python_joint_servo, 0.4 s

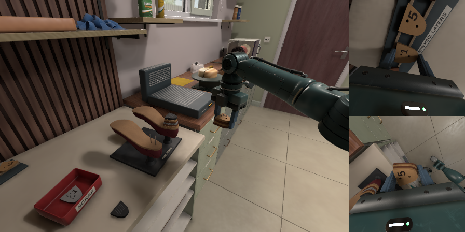R joints 96 20 -85 50 90 -99 -97, 611 -182 1008, -1 0 -100, -79 -61 0, 55. L joints 94 81 -115 51 -76 74 -38, 348 706 850, -1 0 -100, -10 -99 0, 57. Torso joints 364. Base. Head 0 30. Camera 120 0 1317, 87 0 -50, 0 -100 0
right.servo_j([1.671, 0.347, -1.482, 0.875, 1.570, -1.728, -1.691])
right.gripper.move(0.055)
left.servo_j([1.645, 1.416, -2.014, 0.883, -1.326, 1.299, -0.670])
left.gripper.move(0.057)
torso.move(0.364)
base.move(0.000, 0.000, 0.000)
head.move(0.001, 0.524)

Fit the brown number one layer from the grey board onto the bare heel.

right.gripper.move(0.049)
left.servo_j([1.750, 1.497, -1.957, 1.088, -1.464, 1.400, -0.561])
left.gripper.move(0.049)
